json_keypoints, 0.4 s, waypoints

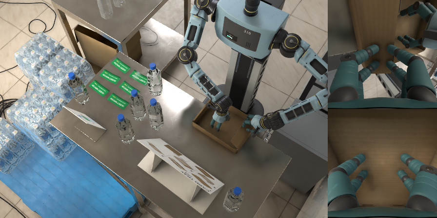R 402 97 18, 0 -1 -100, -100 1 0, 64, tips 19 -39 132, 19 41 132, -19 40 131, -19 -39 131. L 365 244 97, -2 -52 -85, -2 -85 52, 14, tips 18 16 132, 19 -14 131, -19 -14 131, -19 16 131. Base. Camera 1236 438 1840, -35 -31 -88, -59 81 -5
{"right": {"points": [402.1, 97.8, 137.5, 444.4, 96.6, 17.6, 360.0, 97.0, 17.5], "thumb": [18.8, -39.2, 131.6], "index": [18.6, 41.5, 131.7], "middle": [-18.6, 39.6, 131.1], "ring": [-18.6, -39.2, 131.2]}, "left": {"points": [367.7, 305.9, 199.2, 364.7, 229.2, 105.4, 365.3, 258.3, 87.8], "thumb": [18.5, 15.8, 131.5], "index": [18.6, -14.5, 130.9], "middle": [-18.6, -14.4, 131.1], "ring": [-18.6, 15.9, 131.4]}, "base": [0.0, 0.0, 0.000]}

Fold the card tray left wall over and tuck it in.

{"right": {"points": [399.9, 94.2, 128.8, 442.4, 94.1, 8.8, 357.8, 95.4, 8.7], "thumb": [18.1, -40.1, 131.5], "index": [18.6, 41.0, 131.2], "middle": [-18.6, 40.6, 131.1], "ring": [-18.6, -39.5, 132.0]}, "left": {"points": [365.6, 303.5, 198.3, 362.4, 226.0, 105.0, 363.2, 257.0, 86.2], "thumb": [18.6, 17.3, 131.9], "index": [18.6, -14.8, 131.0], "middle": [-18.6, -14.6, 131.0], "ring": [-18.6, 14.9, 131.4]}, "base": [0.1, -0.1, 0.000]}
